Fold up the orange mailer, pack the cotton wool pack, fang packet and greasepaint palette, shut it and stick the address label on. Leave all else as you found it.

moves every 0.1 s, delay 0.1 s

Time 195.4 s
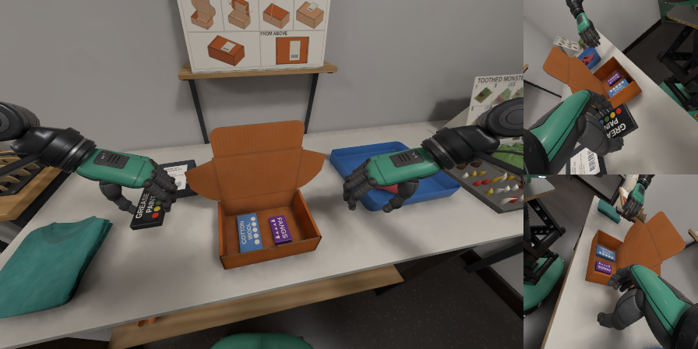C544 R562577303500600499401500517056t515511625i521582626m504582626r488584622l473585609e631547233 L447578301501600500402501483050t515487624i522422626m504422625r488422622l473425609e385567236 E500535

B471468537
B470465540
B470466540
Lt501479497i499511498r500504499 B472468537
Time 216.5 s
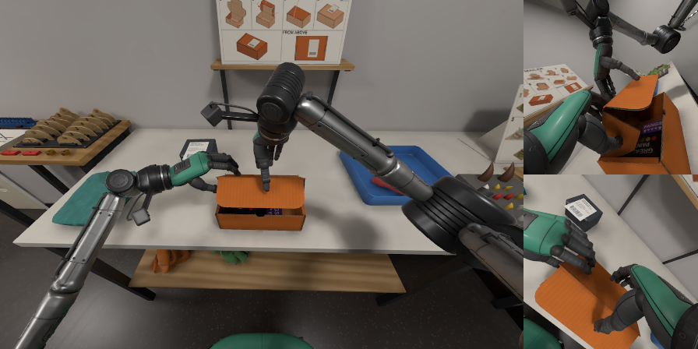C543 R502575326502598481491520598085t515497624i521596625m504598625r488598622l472598606e578559288 L482585328566570528436572472049t514485625i521421626m504422625r488427622l472426610e413598236 E500535

Rt500499500i500501500
R500500500t500500499i500501500
R500500500t500501500i500498500m500498500r500499500l500499501
R500502497502500501500t500505500i500495500m500495500r500496500l500497502
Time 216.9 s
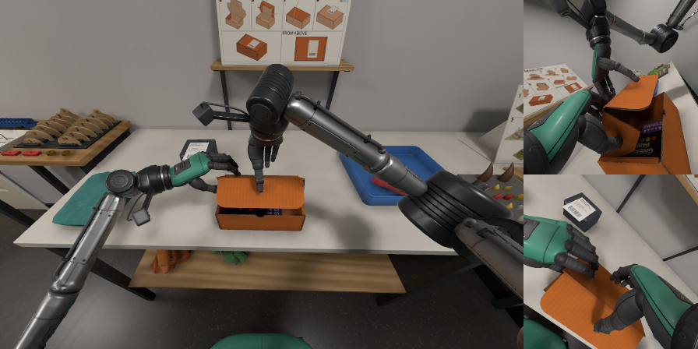C543 R502576326501598480492520598085t515497624i521597626m504597625r488598622l472598606e578559288 L482585328566570528436572472049t514485625i521421626m504422625r488427622l472426610e413598236 E500535

R500506493504500501500t500506500r500496500l500496502e509500498 L500499501t501497500
R500508490505500501500i500496500m500495500r500496500l500496502e510501497 L498491512500502502500t501491499i500506500m500502500
R500507491505500501500t500504500i500496500m500495500r500496500l500498501e508504496 L497484527499504505500t501483497i500510499m500504499
R500505495503500501500t500504500i500498500m500499500r500493500l500495502e505503497 L507489538498510512500t501485497m500503499
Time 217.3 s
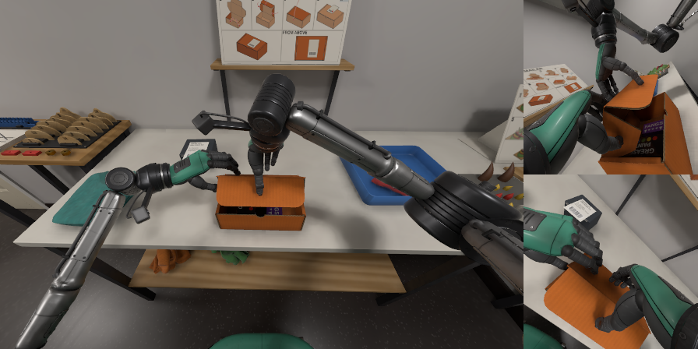C543 R502578323500599486492514599074t515503624i521592625m504591625r488593622l473593608e581560287 L481583332565571527434570473043t515483625i521424626m504423625r488427622l472426610e412596244 E500535

Rt500507501i500497501 L521500543496516520500t500492499m500503500r500501500l500501500
Rt500509501i500495501m500499500 L531507545495519525500i500502500m500503500r500505500l500505500
R500502500500500500500t500507500m500498500r500497500l500497500 L533511543496520526500t500506502i500497501m500502501r500499500l500499500
R500503498504500500500i501495500 L528520534497517522500r500498500
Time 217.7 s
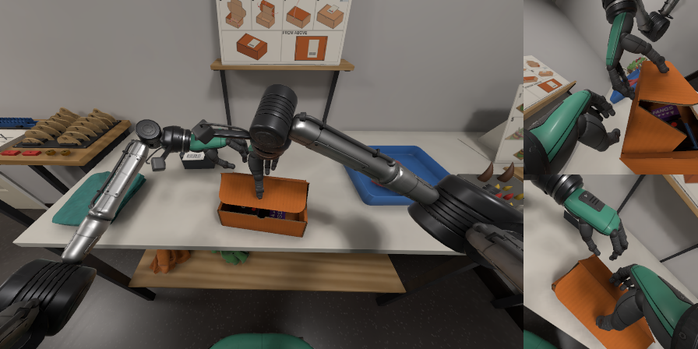C543 R502578323499599488492511599067t515507625i520589626m504590625r488587622l473589609e582560287 L490585349545589508412545489028t515472623i521431625m504428625r488430622l472428610e423578276 E500535

R500505497508499501500 L521530523498513517500
R500506497510499501500t500504500i500495500m500498500r500498500l500499500 L512539510499507510500
R500505498507499500500t500505500i500495500m500497500r500497500l500498500 L505528501t500501500
Ri500495500m500497500l500497500 L500512499
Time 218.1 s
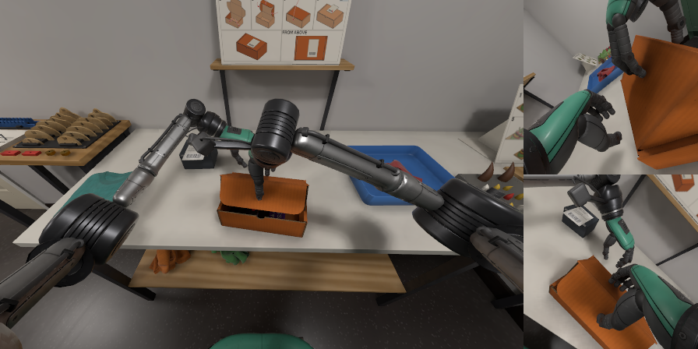C543 R502580322498600500491500600063t515509625i521587626m504588625r488584622l473586609e585562285 L496598357526597499403526503035t515478625i521427626m504428626r488427622l472425610e434571285 E500535

Rt500505500i500495500m500497500r500497500
R500501500500500500500t500505500i500494500l500498500 L500500500500500500500
Rm500498500r500498500
Rt500506500
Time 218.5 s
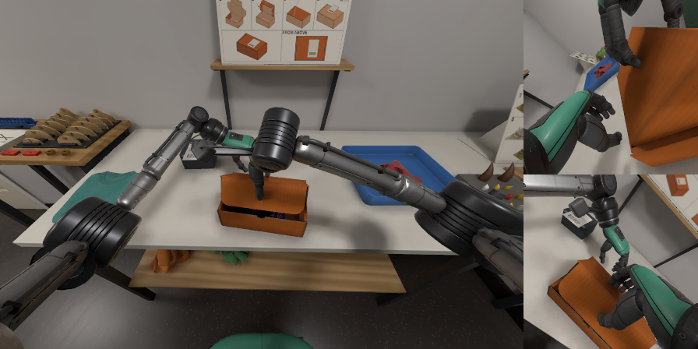C543 R502580322498600501491499600060t515511625i521586626m504585626r488581622l473583609e585562285 L497599357526597499403526503035t515478625i521427626m504428626r488427622l472425610e434571285 E500535

R500500500m500498500l500499500 L500501500
R500501499502500500500i500494500 L500508498
R500503499504500500500r500499500 L500516496
R500505498507500500500m500498499l500499500 L500518493
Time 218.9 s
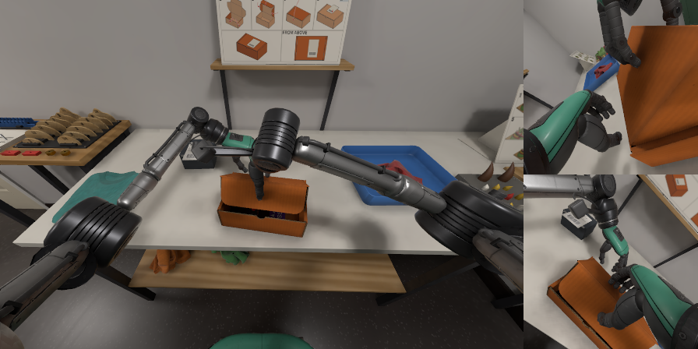C543 R502581322498600504491496600058t515512625i521585626m504584626r488580622l473582609e585562285 L497602357526597499403526503035t515478625i521427626m504428626r488427622l472425610e434572284 E500535

R500506498510499501500t501506499i500494499r500498500 L500514490
R500507497512499501500m500498500l500498500 L499508492
R500507498512499501500t501506499i500494499m500498500r499498500l500498500 L499503497
R500506499512498502500t501506500i500495500m500497500r499497500l500497500
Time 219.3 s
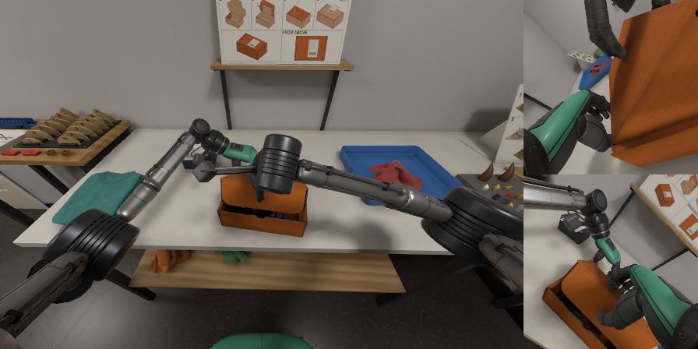C543 R502583322497598518490481598052t515514624i521582625m504581625r488578622l473580609e589564283 L497607354526597499403526503035t514478625i521427626m504428626r488427622l472425610e433576281 E500535

R500507499511498502500t501506500i500495500r500497500
R500507499511498501500t501506500m500498500r500497500l499497500 Lt501501500
R500506500510498501500t500506500i500495500m500498500
R501504501506499501500r500498500l500498500
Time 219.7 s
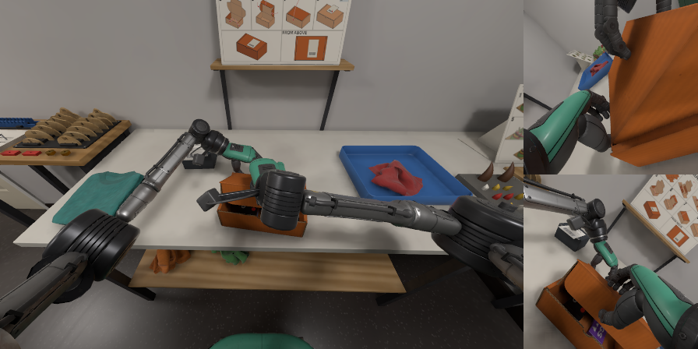C543 R502585322495594534488465593047t515517624i521579625m504579625r487575622l472577609e592566280 L497607354526597499403526503036t514478625i521427626m504428626r488427622l472425610e433576281 E500535

R500502501t500506500m500498500r500498500l500498500
Rt500506499i500496500m500498500r500498500l500498500 L500500500
Rm500498500r500498500l500498500
Rt500506499i500495500m500498500l500498500
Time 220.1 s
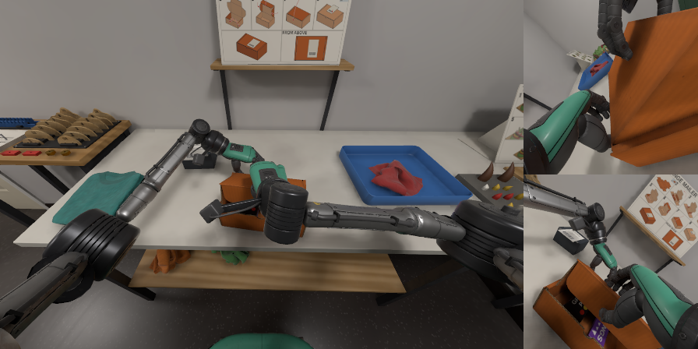C543 R502585322494593537488462592043t515519624i521577625m505576625r487573622l472575609e593566279 L497607354526597499403526503036t514479624i521427626m504428626r488427622l472425610e433575281 E500535

Rt500505500i500496500 Lt502501500
R500504500503503500500t500503500i500497500
R500508498507507500500t500502500i500498500e492505502
R499510496509508500500t500501500i500499500m500501500e490507502
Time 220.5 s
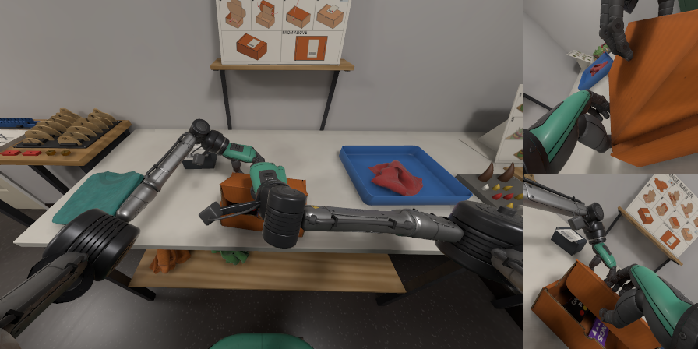C543 R502587322495591542492458590042t515519624i521576626m505575625r487572622l472573609e591567280 L497607354526597499403526503036t515479624i521427626m504428626r488427622l472425610e433576281 E500535

R499510496509507501500i499500500m500501500e490508500
R499511496508505501500t501500500i500501500r500501500l500501500 L500500500
R500512496507502500500 Lt501500500
R500510496502501500500t501500500r500501500
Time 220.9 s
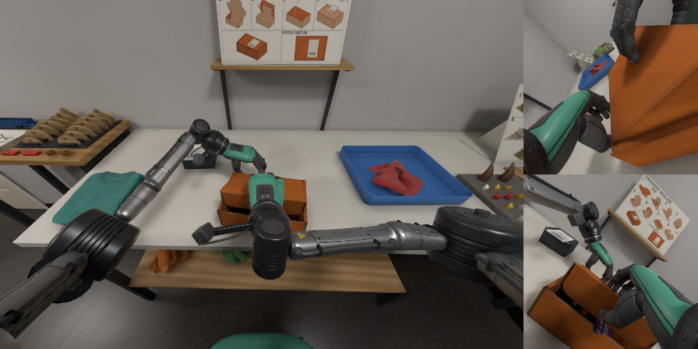C543 R501590320498585553498447585046t515516624i521578626m505577625r487573622l472574609e589571279 L497607354526597499403526503036t515479624i521427626m504428626r488427622l472425610e433575281 E500535

R499506498494501500500m499501500r500499500l500505500
R499504499489501500500t500507499i500497499m499499500l500501500
R499504499488501500500t500512499i500495499m500498500l500499500
R500504498487501499500t500511499m500497500
